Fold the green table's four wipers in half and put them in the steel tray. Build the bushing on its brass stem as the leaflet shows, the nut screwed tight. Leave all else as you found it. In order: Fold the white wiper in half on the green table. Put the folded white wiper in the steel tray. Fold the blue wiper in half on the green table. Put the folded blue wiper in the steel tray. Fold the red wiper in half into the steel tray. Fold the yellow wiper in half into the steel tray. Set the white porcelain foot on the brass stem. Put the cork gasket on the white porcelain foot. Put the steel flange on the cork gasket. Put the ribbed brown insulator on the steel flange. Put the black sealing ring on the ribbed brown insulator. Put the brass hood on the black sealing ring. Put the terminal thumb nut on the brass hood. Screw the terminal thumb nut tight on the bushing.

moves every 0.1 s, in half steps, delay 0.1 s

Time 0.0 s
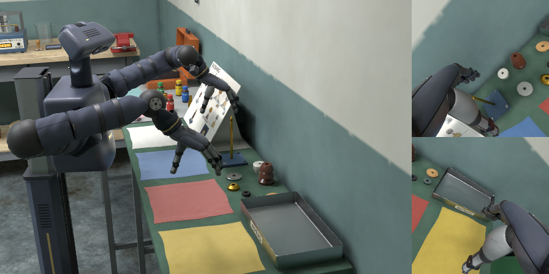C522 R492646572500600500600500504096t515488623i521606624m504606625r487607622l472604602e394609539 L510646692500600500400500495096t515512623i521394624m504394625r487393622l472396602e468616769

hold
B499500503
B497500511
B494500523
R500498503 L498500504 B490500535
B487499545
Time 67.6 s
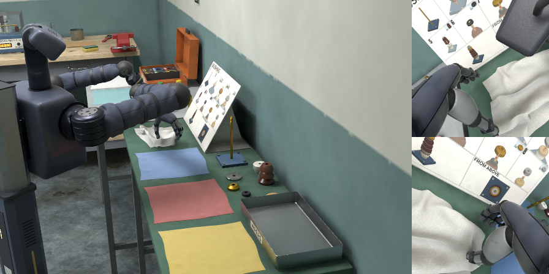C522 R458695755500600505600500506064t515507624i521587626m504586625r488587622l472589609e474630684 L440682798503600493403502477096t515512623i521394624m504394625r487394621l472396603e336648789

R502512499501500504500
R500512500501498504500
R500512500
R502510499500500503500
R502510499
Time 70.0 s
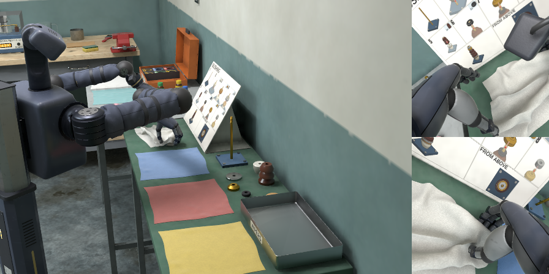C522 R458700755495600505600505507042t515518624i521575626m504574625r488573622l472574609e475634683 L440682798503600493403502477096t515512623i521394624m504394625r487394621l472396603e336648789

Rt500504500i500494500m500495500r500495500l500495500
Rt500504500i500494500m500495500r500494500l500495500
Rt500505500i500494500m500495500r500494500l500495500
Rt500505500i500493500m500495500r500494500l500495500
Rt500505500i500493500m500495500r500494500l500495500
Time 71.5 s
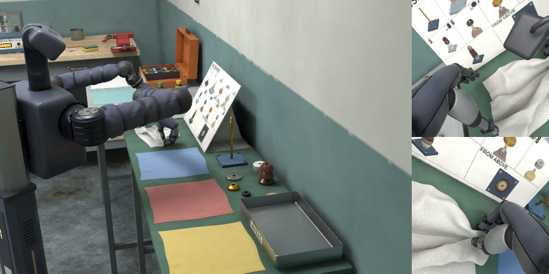C522 R458700755495600505600505507002t515534625i521550626m504551626r488548622l472551609e476634683 L440682798504600493403502477096t515512623i521394624m504394625r487394621l472396603e336648789

Rt502529489i498486494m501495496
Rt505543478i497479489m501491493
Rt506546474i498475487m501488493
hold
Ri497474486
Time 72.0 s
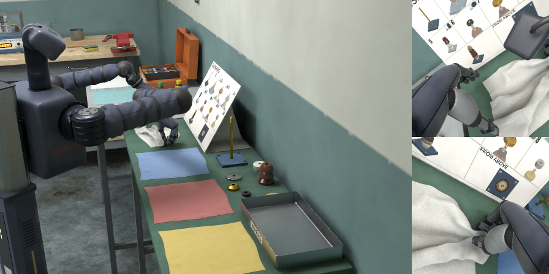C522 R458700755495600505600505507000t515536625i521551626m504550625r488547622l472549609e476634683 L440682798504600493403502477096t515512623i521394624m504394625r487394621l472396603e336648789

hold
hold
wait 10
R500496500
R500492500
R503484500499498498500
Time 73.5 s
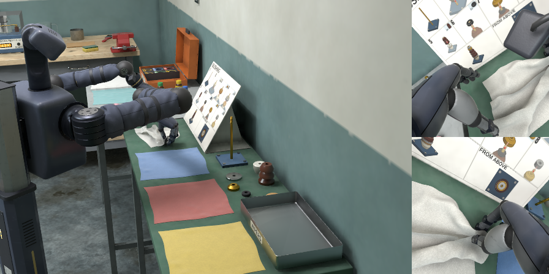C522 R458700755495600505600505507000t516537625i522551626m508550625r488547622l472549609e476634683 L440682798503600493403502477096t515512623i521394624m504394625r487394621l472396603e336648789

R503478500500498497500e500482497
R503474500500498497500e499476498
R503472500500498497500e499478498
R503472500500496497500e500484497
R506472501499496498500t505543474
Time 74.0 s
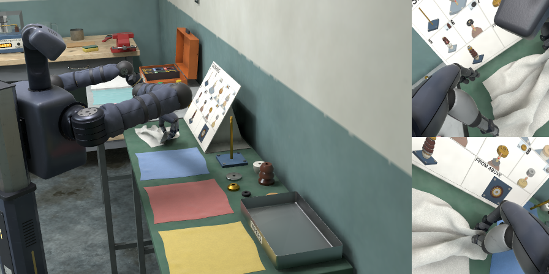C522 R459693755497600505600503509000t516537625i522551626m508550625r488547622l472549609e476629682 L440682798503600493403502477096t515512623i521394624m504394625r487394621l472396603e336648789

R507472500499496498500
R508472501499496498500
R508472501502494499500
R511474502502494499500
R512474503500494500500
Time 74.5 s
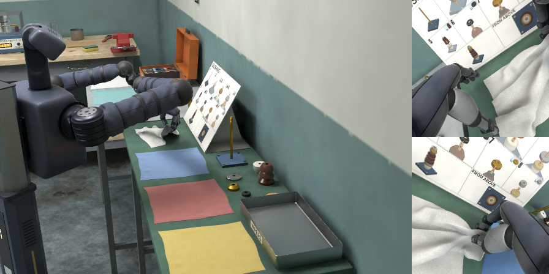C522 R461686756498600505599501513000t517537625i522552626m508550625r488547622l472549609e476626681 L440682798503600493403502477096t515512623i521394624m504394625r487394621l472396603e336648789

R512474503500494500500
R515474504500492500500
R515476504500492497500
R517478503500494497500
R514480502500494500500
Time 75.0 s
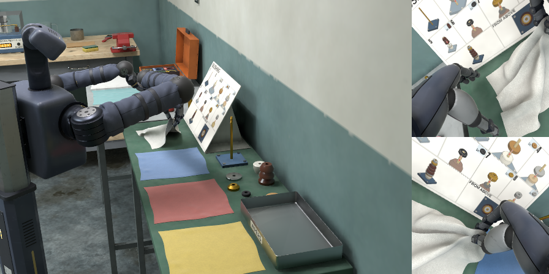C522 R465679757499600505598500520000t517537624i522552626m508550625r488547622l472549609e478623678 L440682798503600493403502477096t515512623i521394624m504394625r487394621l472396603e336648789

R511484502500494500500
R507490503
R503494500500498500500
hold
hold
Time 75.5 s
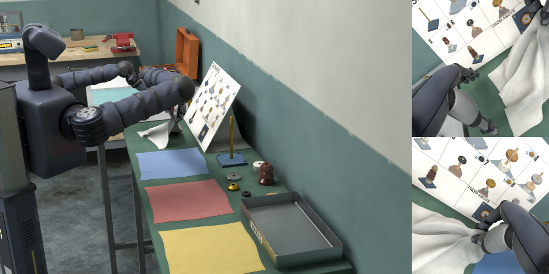C522 R467676757498600505597500523000t517537624i522552626m508550625r488547622l472549609e478621676 L440682798503600493403502477096t515512623i521394624m504394625r487394621l472396603e336648789

hold
hold
hold
hold
hold
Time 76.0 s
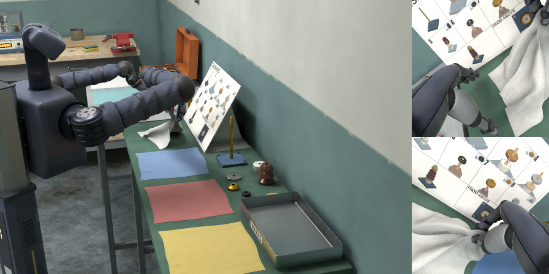C522 R467676757499600505597500523000t517537624i522552626m508550625r488547622l472549609e478621676 L440682798503600493403502477096t515512623i521394624m504394625r487394621l472396603e336648789

hold
R500500500
hold
hold
hold
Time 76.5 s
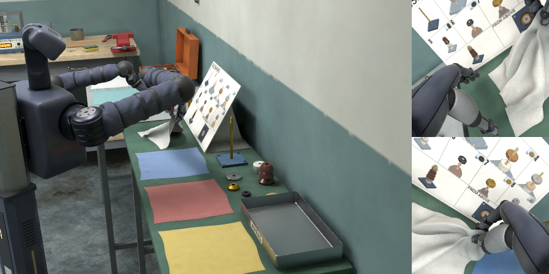C522 R467676757499600505597500523000t517537624i522552626m508550625r488547622l472549609e478621676 L440682798503600493403502477096t515512623i521394624m504394625r487394621l472396603e336648789

hold
hold
hold
hold
hold
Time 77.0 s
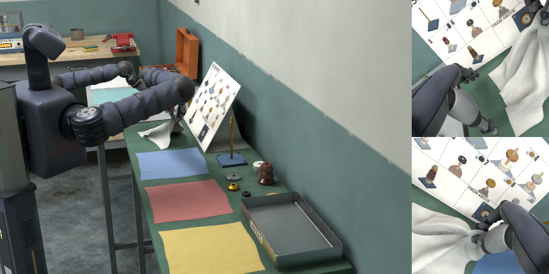C522 R467676757498600505597500523000t517537624i522552626m508550625r488547622l472549609e478621676 L440682798503600493403502477096t515512623i521394624m504394625r487394621l472396603e336648789

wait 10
R503500500 L496502498501500502500t500490501i500505501m500506500r500507500l500504502
R506500501 L491504494t500484501i500512501m500512500r500513500l500509505
R510502500 L486506490501500502500t500485501i500513501m500512500r500513500l500510505
R510504500 L483510487500500503500t500488500i500511500m500512500r500513500l500511504
R511508502 L482512486501500504500t500487500i500511500m500512500r500513500l500510502
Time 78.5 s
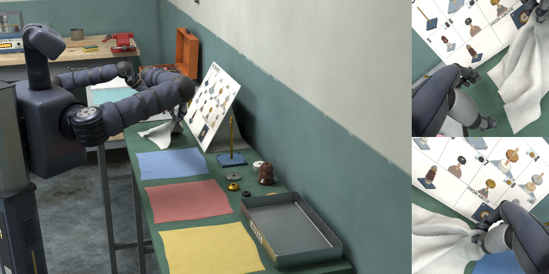C522 R469677757499600505597500523000t517537624i522552626m508550625r488547622l472549609e479621676 L438683796503600494403501477078t515498624i521406626m504404625r487405621l472405607e335649789

R511510502 L481514487501500504500t500486500i500511500m500512500r500513500l500510501
R511512502 L480514485501500504500t500487500i500511500m500512500r500512500l500512500
R508514501502500499500e500500500 L480514485t500490500i500511500m500512500r500512500l500512500
R507514503 L481514484500500503500t500491500i500512500m500512500r500512500l500512500
R504514502 L483516483500500503500t500491500i500513500m500512500r500512500l500512500
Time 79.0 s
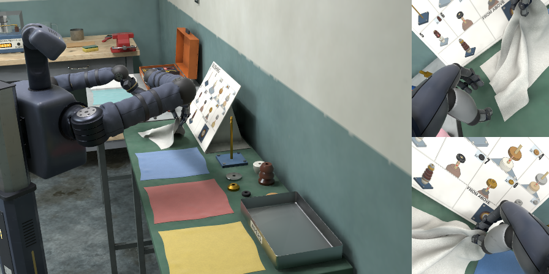C522 R472680758499600505597500523000t517537624i522552626m508550625r488547622l472549609e479623675 L433687793499600495403498477043t515480624i521422626m504422625r487424621l472423609e330650789

R502518503 L484518484t500491500i500513500m500512500r500512500l500512500
R501520502 L485518486t500490500i500513500m500513500r500510500l500508500
R500522503 L485518486t500491500i500507500m500506500r500505500l500505500
R500526503 L486520483t500497500i500505500m500506500r500503500l500503500
R500528503 L488520487i500503499m500501499
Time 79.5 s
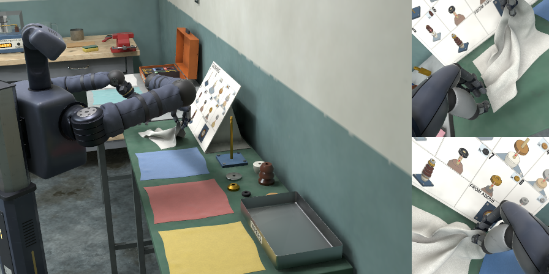C522 R472685759499600505597500523000t517537624i522552626m508549624r488547622l472549609e479625676 L429692789498600495403497477011t515467625i521441626m504440626r487440622l472438609e326652789

R500526503 L492518489t500494498i500505498m500504499e490502500
R498520501 L493514490t500498500i500500499m500501500e493498500
R498516501 L494510492i500499500
hold
R500502500 Li500499501
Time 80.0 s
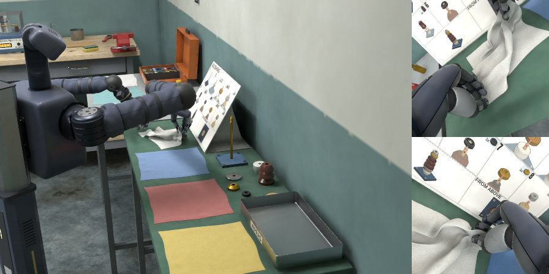C522 R472691759499600505597500523000t517537624i522552626m508550624r488547622l472549609e479628677 L426696786498600494403497477005t515463624i521443625m504443625r487442622l472440609e324653789

hold
hold
hold
hold
hold
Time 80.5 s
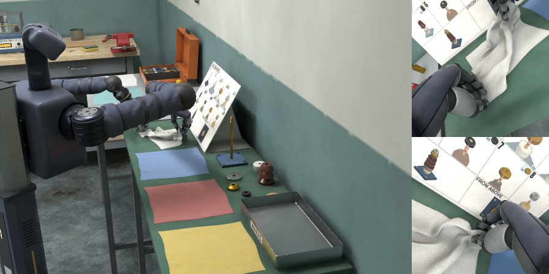C522 R472691759499600505597500523000t517537624i522552626m508549624r488547622l472549609e479629677 L426696785498600494403497477007t515464625i521442626m504442626r487442622l472440609e324653789

hold
hold
hold
hold
hold
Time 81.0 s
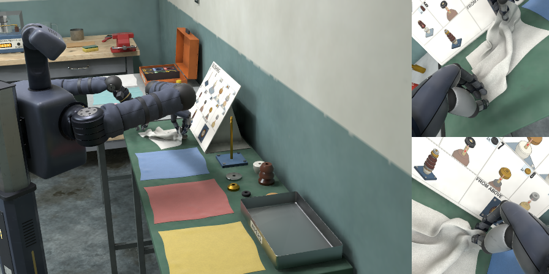C522 R472691759499600505597500523000t517537624i522552626m508549624r488547622l472549609e479629677 L426696786498600494403497477007t515464625i521442626m504442626r487442622l472440609e324653789

hold
R497502500
R496504501 L500502500
R493506500 L500504500
R490508500 L500504500
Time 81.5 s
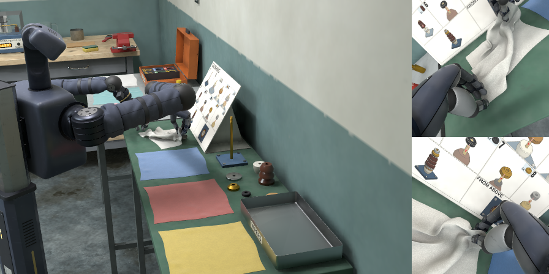C522 R471692760499600505597500523000t517537624i522552626m508549624r488547622l472549609e479629677 L426696786498600494403497477007t515464625i521442626m504442626r487442622l472440609e324653789

R486510500 L499504498
R486510500 L499506498
R486510500 L500506500
R487510502 L500506500
R488512501 L500506500
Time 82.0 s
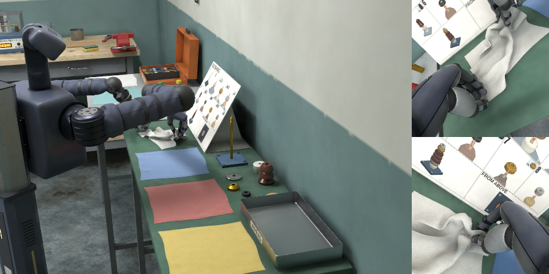C522 R468694760499600505597500523000t517537624i522552626m508549624r488547622l472549609e478630679 L426698785498600494403497477007t515464625i521442626m504442626r487442622l472440609e324654789

R487512499 L500506500
R486510500 L500504500
R488508501 L500504500
R491506501
R494504502 L500502500
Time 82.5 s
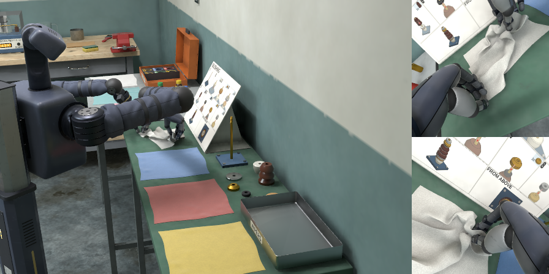C522 R465697760499600505597500523000t517537624i522552626m508549624r488547622l472549609e477632681 L426699786498600494403497477007t515464625i521442626m504442626r487442622l472440609e323654789

R497502500
hold
L499500498
R500500500
hold
L500502500
L500504500
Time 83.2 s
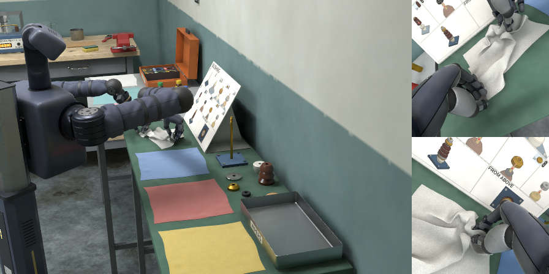C522 R464698760499600505597500523000t517537624i522552626m508549624r488547622l472549609e477632681 L426700785498600494403497477007t515464625i521442626m504442626r487442622l472440609e323655789

L500506500
L500506500
L499508498
L499508498
L499508498498500501500
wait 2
L497508500
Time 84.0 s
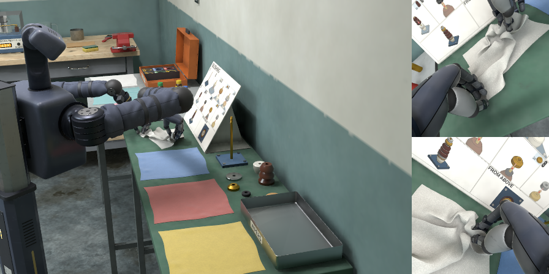C522 R464698760499600505597500523000t517537624i522552626m508549624r488547622l472549609e477632681 L426700785498600494403497477006t515464625i521443625m504443625r487442622l472440609e323655788

L494508502m500498501
L492508506
L488508511i500499500
L484508516
L481508518
L481508518m499500501
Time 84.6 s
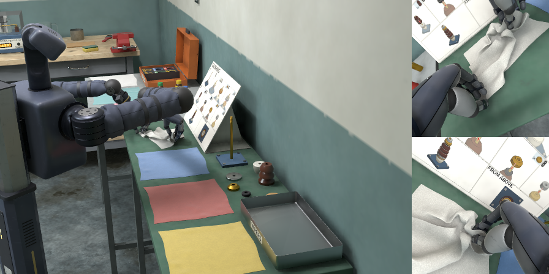C522 R464698760499600505597500523000t517537624i522552626m508549624r488547622l472549609e477632681 L425700787499600494403497477007t515464625i521442626m504442625r487442622l472440609e322655788

L481508518
L481508518
L480510517i500501500
L480510517
L480510520
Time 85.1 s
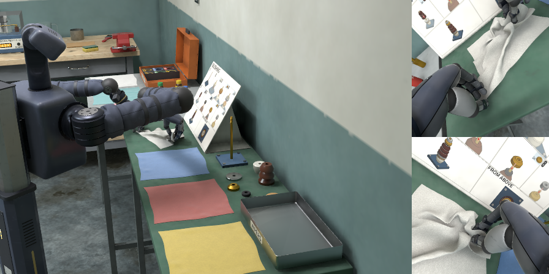C522 R464698760499600505597500523000t517537624i522552626m508549624r488547622l472549609e477632681 L421700790499600494403498477007t515464625i521442626m504442625r487442622l472440609e318655788

L480510520
L480510520
L480508520
L480508520
L481508518
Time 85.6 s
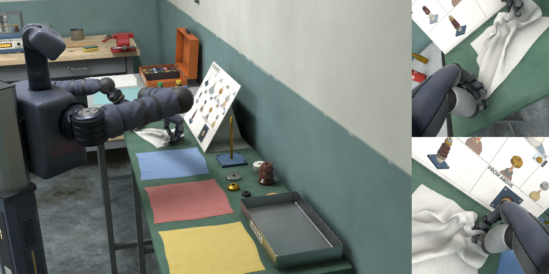C522 R464698760499600505597500523000t517537624i522552626m508549624r488547622l472549609e477632681 L417700794499600494403497477007t515464625i521442626m504443625r487442622l472440609e314654788

L483508517
L486508515
L487508512m500499501
hold
L493508505
